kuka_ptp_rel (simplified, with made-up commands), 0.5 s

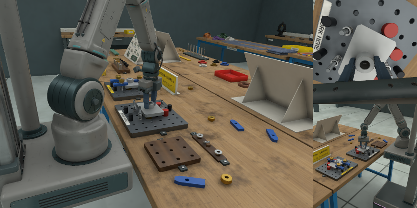R joints -35 26 4 122 -2 32 -78, 386 259 68, 0 0 -100, 88 47 0, 40. Torso joints 541. Base. Camera 10 -590 460, 40 83 -39, 91 -42 3

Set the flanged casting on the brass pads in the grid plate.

PTP_REL {A1 0.04, A2 -0.01, A3 0.04, A4 -0.01, A5 0.00, A6 0.06, A7 0.01}
GRIP(54.7)
